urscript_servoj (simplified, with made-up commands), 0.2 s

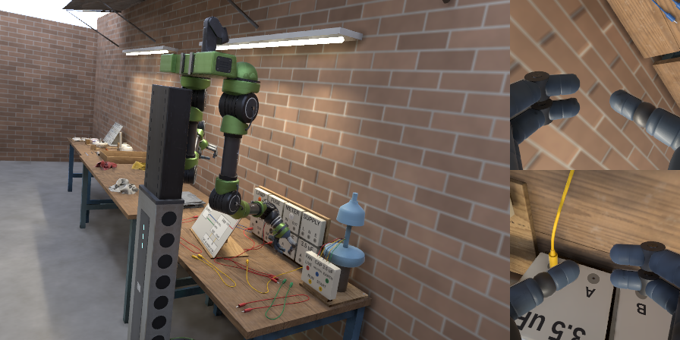R joints -25 -8 88 -57 -80 -67, 457 -189 101, 31 -17 -94, -27 93 -26, 24, tips 0 -21 130, 12 20 131, -12 20 130. L joints 59 -4 140 0 -105 -91, 360 505 419, 75 -1 -66, -48 69 -55, 24, tips 0 21 130, 12 -20 131, -12 -20 131. Torso joints 822. Base. Camera -662 -1519 808, 54 82 -19, 84 -52 13
right: servoj([-0.4360, -0.1385, 1.5369, -1.0029, -1.4041, -1.1751])
right: rq_move(206)
right: set_thumb([0.000, -0.021, 0.130])
right: set_index([0.012, 0.020, 0.131])
right: set_middle([-0.012, 0.020, 0.130])
left: servoj([1.0221, -0.0730, 2.4416, 0.0025, -1.8294, -1.5807])
left: rq_move(207)
left: set_thumb([0.000, 0.021, 0.130])
left: set_index([0.012, -0.020, 0.131])
left: set_middle([-0.012, -0.020, 0.131])
set_torso([0.822])
set_base([0.000, 0.000, 0.0000])

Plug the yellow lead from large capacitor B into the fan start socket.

right: servoj([-0.6033, -0.2986, 1.7273, -0.9168, -1.3013, -1.2773])
right: rq_move(205)
right: set_thumb([0.000, -0.022, 0.130])
right: set_index([0.012, 0.021, 0.130])
left: servoj([1.0196, -0.0724, 2.4408, 0.0009, -1.8291, -1.5793])
left: set_index([0.012, -0.021, 0.131])
set_base([0.000, 0.000, 0.0006])
